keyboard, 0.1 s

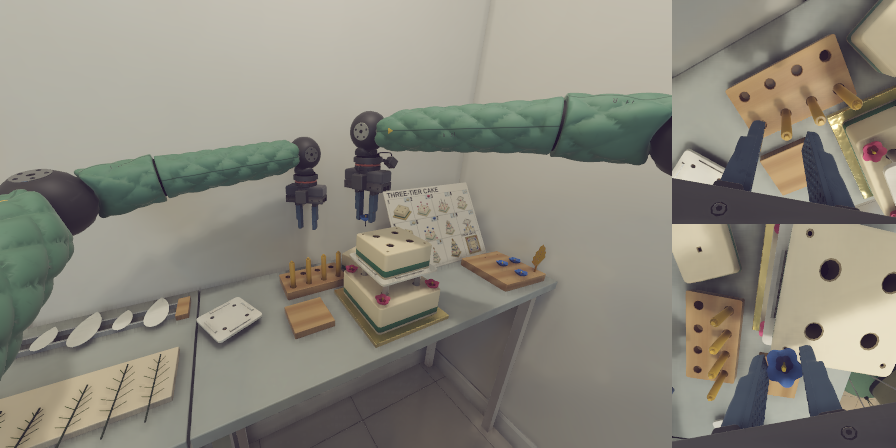R 79 209 619, 0 100 0, 75 -1 -66, 28. L -86 266 706, 0 100 0, 97 0 -26, 34. Base. Head 4 20. Camera 467, 0 35 94, 100 0 0

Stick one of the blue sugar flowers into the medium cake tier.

R> a1 f2 s1 x3
